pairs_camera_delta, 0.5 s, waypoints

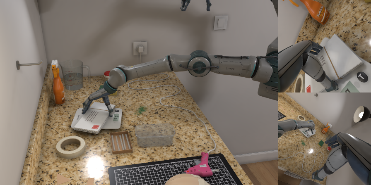R 257 -381 1304, 0 88 48, -99 5 -10, 93, tips 15 -10 122, 21 103 119, 4 105 123, -13 105 119, -28 101 98. L -192 94 1339, -6 96 26, 96 13 -23, 93, tips 15 16 119, 21 -109 116, 4 -108 121, -12 -107 118, -28 -100 99. Camera 756, 0 -88 -48

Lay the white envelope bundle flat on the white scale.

L: position x=+0 y=+4 z=+2 thumb thumb_x=-2 thumb_y=-17 thumb_z=+3 index index_x=-1 index_y=+17 index_z=+5 middle middle_x=+0 middle_y=+8 middle_z=+2 ring ring_x=+0 ring_y=+5 ring_z=+2 little little_x=+0 little_y=+0 little_z=+0
